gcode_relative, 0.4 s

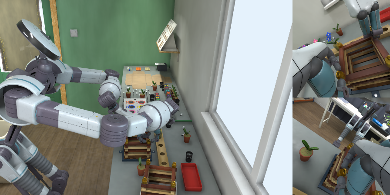R 696 -63 119, 0 0 -100, -100 -4 0, 14, tips 24 34 133, 26 82 135, 9 54 93. L 565 65 118, 0 -1 -100, -96 -27 0, 14, tips 24 -34 133, 26 -82 135, 9 -55 92. Base. Camera 602 -1278 976, 5 91 -42, 100 -4 3

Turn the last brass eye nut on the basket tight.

T1 G91 G1 X-0.1 Y-0.1 Z-0.8 A-0.1 B-0.2 C-5.9 S6.9
T1 M100 (thumb) -0.1 5.1 0.0
T1 M100 (index) 0.8 -4.4 0.5
T2 G91 G1 X0.5 Y0.3 Z-1.4 A0.6 B0.2 C-5.9 S7.6
T2 M100 (thumb) 0.3 -4.5 0.0
T2 M100 (index) 0.0 5.1 -0.1
